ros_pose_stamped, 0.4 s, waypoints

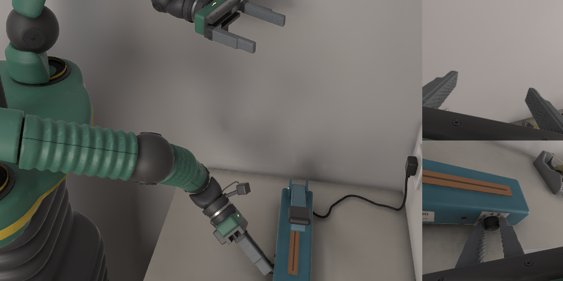R 581 -19 33, 65 -47 -59, -11 -83 54, 23. L 557 186 519, 84 -53 -7, -54 -83 -12, 110. Camera 483 -902 1018, -3 81 -58, 100 4 1
right_pose: {position: {x: 0.5809, y: -0.0190, z: 0.0332}, orientation: {x: 0.891, y: 0.050, z: 0.350, w: 0.285}}
right_gripper: {position: 0.0233}
left_pose: {position: {x: 0.5573, y: 0.1860, z: 0.5186}, orientation: {x: 0.689, y: -0.247, z: 0.665, w: 0.150}}
left_gripper: {position: 0.1100}

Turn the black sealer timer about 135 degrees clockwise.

right_pose: {position: {x: 0.5808, y: -0.0199, z: 0.0335}, orientation: {x: 0.916, y: -0.004, z: 0.369, w: 0.159}}
right_gripper: {position: 0.0000}
left_pose: {position: {x: 0.5571, y: 0.1863, z: 0.5186}, orientation: {x: 0.689, y: -0.247, z: 0.665, w: 0.149}}
